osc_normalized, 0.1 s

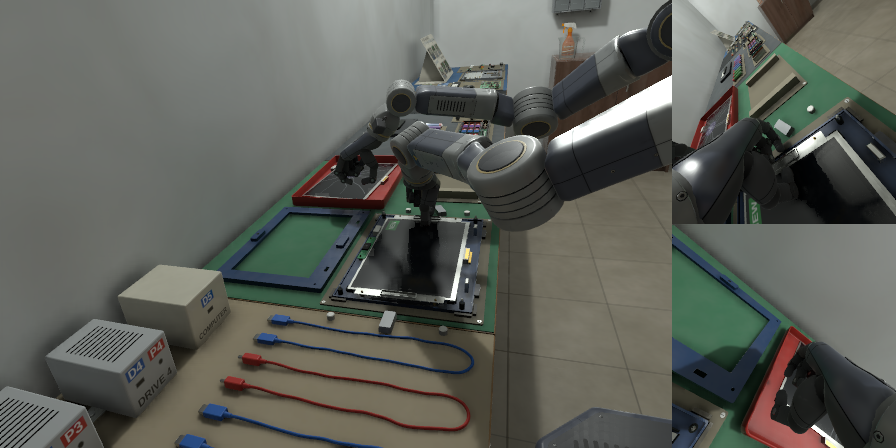R 701 -230 54, 0 0 -100, 100 0 0, 11, tips 17 29 106, 17 65 108, 6 44 74, -10 40 66, -21 39 60. L 516 -154 5, 4 0 -100, 0 100 0, 14, tips 17 -26 107, 18 -67 108, 6 -43 69, -10 -41 61, -22 -40 55. Base. Camera 374 761 444, 34 -84 -42, -94 -33 -10

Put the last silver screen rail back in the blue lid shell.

[0.000, 0.000, 0.000, 0.000, 0.000, 0.000, 0.77, 0.000, 0.000, 0.000, 0.000, 0.000, 0.000, 0.000, 0.000, 0.000, 0.000, 0.000, 0.000, 0.000, 0.000, 0.000, 0.000, 0.000, 0.000, 0.000, 0.000, 0.000, 0.49, 0.000, 0.000, 0.000, 0.000, 0.000, 0.000, 0.000, 0.000, 0.007, 0.000, 0.000, 0.006, 0.000, 0.000, 0.000, 0.000, 0.000, 0.000]
